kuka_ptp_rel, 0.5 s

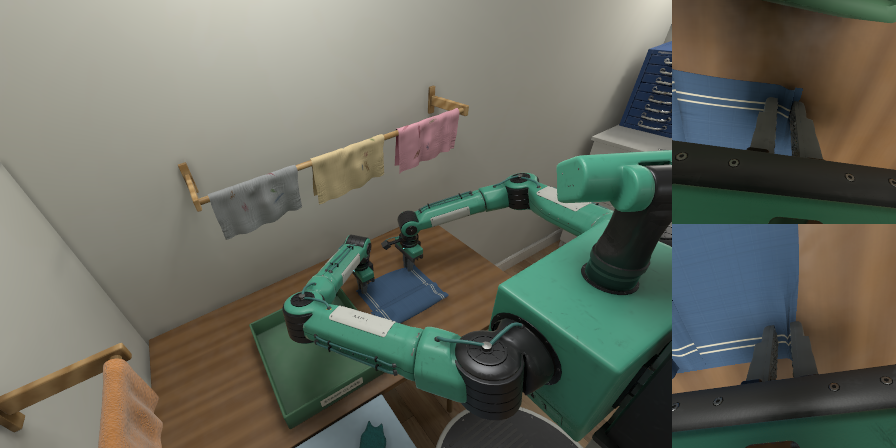R joints 82 17 -100 78 84 -76 -26, 639 -32 793, 1 1 -100, 100 -2 1, 14. L joints 80 33 -97 85 82 -76 -38, 647 172 793, 1 -1 -100, 100 -2 1, 14. Torso joints 592. Base. Camera -103 559 1730, 74 -32 -60, -48 -87 -13

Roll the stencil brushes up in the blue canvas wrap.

R: PTP_REL {A1 0.07, A2 0.12, A3 0.03, A4 0.27, A5 -0.24, A6 0.11, A7 0.14}
R: GRIP(3.4)
L: PTP_REL {A1 -0.04, A2 -0.04, A3 0.09, A4 -0.18, A5 0.44, A6 -0.26, A7 -0.29}
L: GRIP(4.1)
